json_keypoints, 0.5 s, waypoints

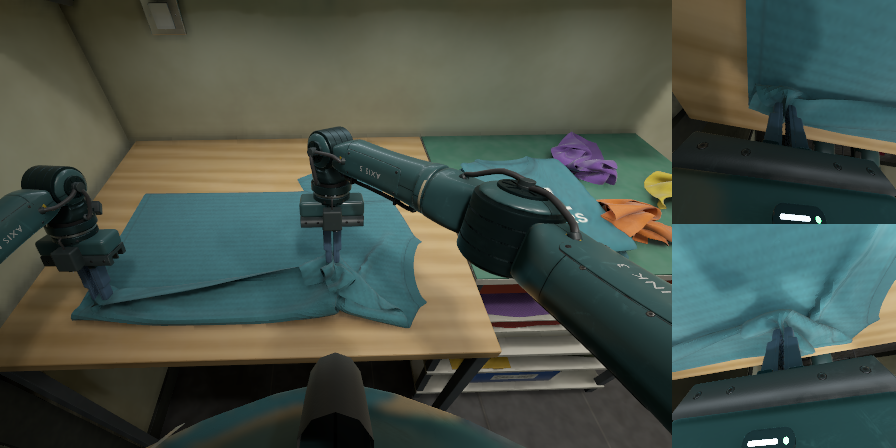R 508 6 865, -31 -1 -95, 3 -100 0, 4. L 443 432 840, -31 0 -95, 2 -100 0, 6. Base. Head 0 46. Camera 110 0 1363, 70 0 -72, 0 -100 0
{"right": {"points": [545.5, 7.0, 979.4, 507.7, 17.7, 865.4, 508.5, -5.9, 865.3]}, "left": {"points": [479.5, 432.3, 954.2, 442.8, 419.0, 840.0, 442.4, 445.1, 840.1]}, "base": [0.0, 0.0, 0.000], "head": [-0.001, 0.801]}

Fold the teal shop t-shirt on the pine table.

{"right": {"points": [559.2, 5.7, 955.3, 520.0, 14.2, 841.7, 520.6, -6.7, 841.8]}, "left": {"points": [490.3, 431.0, 935.8, 450.0, 417.7, 822.8, 449.5, 444.9, 823.0]}, "base": [0.3, 0.1, 0.000], "head": [0.000, 0.804]}
